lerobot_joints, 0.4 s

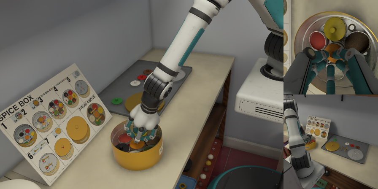R joints -54 32 111 -39 28 -60, 448 411 91, 38 3 -92, -79 54 -31, 22, tips 0 -19 146, 18 -6 146, 11 16 146, -11 15 146, -19 -5 146. Torso joints 658. Base. Camera 1 960 708, 51 -68 -53, -83 -55 -9
{"j1.pos": -54.1, "j2.pos": 32.1, "j3.pos": 110.8, "j4.pos": -39.0, "j5.pos": 27.6, "j6.pos": -60.4, "grip.pos": 14, "thumb_x.pos": 0.0, "thumb_y.pos": -19.4, "thumb_z.pos": 146.4, "index_x.pos": 18.2, "index_y.pos": -6.0, "index_z.pos": 146.4, "middle_x.pos": 11.3, "middle_y.pos": 15.5, "middle_z.pos": 146.3, "ring_x.pos": -11.0, "ring_y.pos": 15.3, "ring_z.pos": 146.2, "little_x.pos": -18.5, "little_y.pos": -5.5, "little_z.pos": 146.2, "t1.pos": 658.2, "forward.pos": 0.0, "left.pos": 0.0, "turn_left.pos": 0.0}

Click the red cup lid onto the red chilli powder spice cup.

{"j1.pos": -51.5, "j2.pos": 25.1, "j3.pos": 114.8, "j4.pos": -35.4, "j5.pos": 29.1, "j6.pos": -66.3, "grip.pos": 14, "thumb_x.pos": 0.0, "thumb_y.pos": -18.7, "thumb_z.pos": 146.1, "index_x.pos": 18.1, "index_y.pos": -6.0, "index_z.pos": 146.6, "middle_x.pos": 11.4, "middle_y.pos": 15.4, "middle_z.pos": 146.3, "ring_x.pos": -10.8, "ring_y.pos": 15.5, "ring_z.pos": 146.3, "little_x.pos": -18.5, "little_y.pos": -5.4, "little_z.pos": 145.9, "t1.pos": 658.1, "forward.pos": 0.0, "left.pos": 0.1, "turn_left.pos": 0.0}
